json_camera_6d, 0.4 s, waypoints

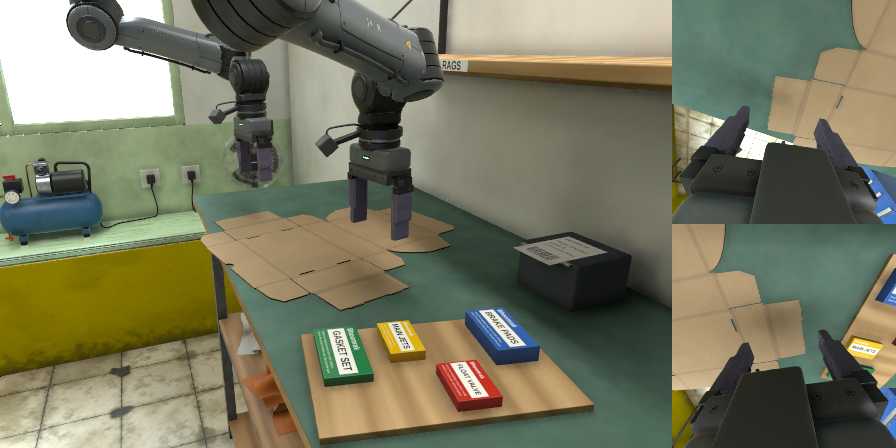R 67 -3 823, 1 95 33, 56 26 -78, 94. L -185 -121 1178, 1 94 33, 56 27 -79, 94. Base. Camera 378, -1 -95 -32
{"right": {"position": [0.067, -0.003, 0.823], "rotation": [0.827, -0.193, 0.528, 0.562, 0.262, -0.784], "gripper": 0.094}, "left": {"position": [-0.185, -0.121, 1.178], "rotation": [0.830, -0.193, 0.523, 0.557, 0.265, -0.787], "gripper": 0.094}, "base": [0.000, 0.000, 0.000]}

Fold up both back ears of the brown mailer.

{"right": {"position": [0.074, 0.001, 0.831], "rotation": [0.827, -0.194, 0.528, 0.562, 0.261, -0.785], "gripper": 0.054}, "left": {"position": [-0.175, -0.116, 1.182], "rotation": [0.831, -0.194, 0.522, 0.557, 0.265, -0.787], "gripper": 0.054}, "base": [0.000, 0.000, 0.000]}
